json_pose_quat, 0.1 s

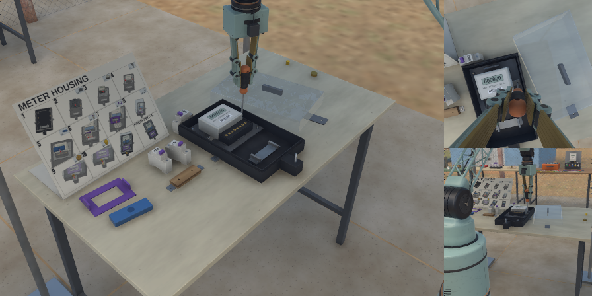R 933 -88 189, 0 0 -100, -37 -93 0, 31. Camera 82 963 966, 52 -58 -62, -74 -67 0
{"arm": {"position": [0.933, -0.088, 0.189], "rotation": [0.000, -0.982, 0.191, 0.000], "gripper": 0.031}}

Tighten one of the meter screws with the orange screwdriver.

{"arm": {"position": [0.934, -0.088, 0.184], "rotation": [0.000, -0.989, 0.150, 0.000], "gripper": 0.022}}
